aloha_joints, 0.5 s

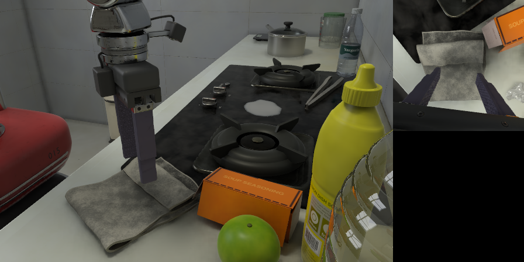R joints 2 14 119 0 47 -51, 479 -17 72, 1 0 -100, 76 -65 1, 76. Camera 727 -397 342, -32 84 -44, 94 35 -2
[0.036, 0.245, 2.074, -0.002, 0.816, -0.893, 0.59]

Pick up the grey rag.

[0.061, 0.251, 2.129, 0.004, 0.756, -1.116, 0.59]
